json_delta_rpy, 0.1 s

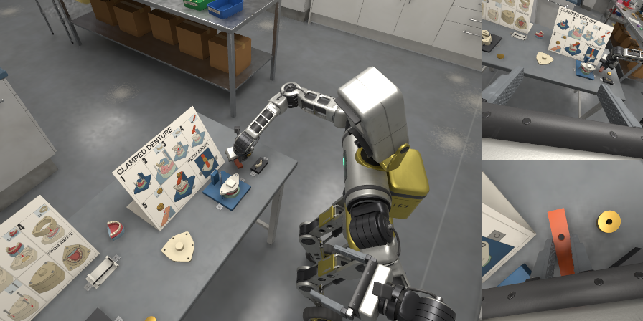R 512 -208 37, 25 -34 -91, -81 -59 0, 23. L 180 383 388, 83 -42 -37, -42 -90 10, 110. Base. Camera 326 665 1087, 12 -63 -77, -98 -17 -1

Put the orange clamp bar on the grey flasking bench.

{"right": {"position": {"x": -0.2, "y": -0.7, "z": -5.1}, "rotation": {"roll": 0.2, "pitch": 0.1, "yaw": -0.6}, "grip": 0.00}}
